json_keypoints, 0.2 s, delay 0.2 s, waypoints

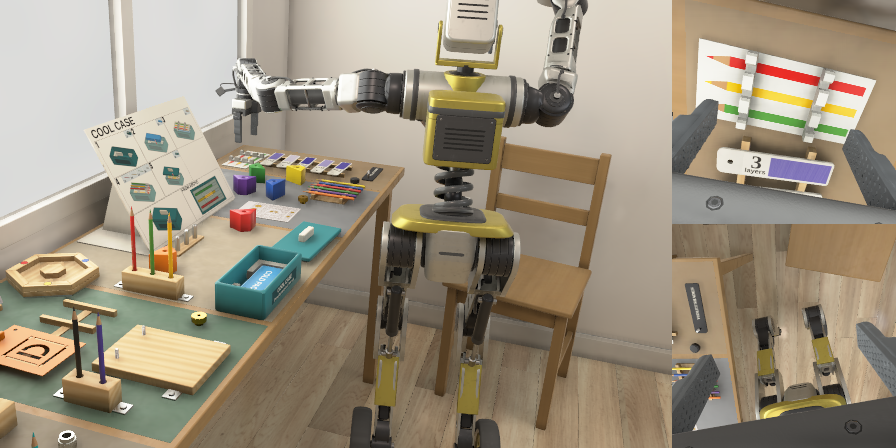R 401 -39 399, 0 0 -100, 0 -100 0, 110. L 422 621 82, 0 0 -100, 97 -25 0, 100. Base. Camera -1757 177 654, 93 6 -36, 9 -99 6
{"right": {"points": [401.3, -39.6, 518.8, 401.4, 25.5, 398.8, 401.4, -104.5, 398.7]}, "left": {"points": [422.0, 620.7, 201.9, 480.6, 605.8, 82.0, 364.1, 635.7, 81.7]}, "base": [0.0, 0.0, 0.000]}

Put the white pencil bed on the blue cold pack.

{"right": {"points": [400.8, -38.7, 519.5, 400.9, 26.3, 399.6, 400.9, -103.7, 399.5]}, "left": {"points": [421.9, 620.5, 195.9, 480.6, 605.8, 76.0, 364.0, 635.6, 75.7]}, "base": [0.1, 0.0, 0.000]}
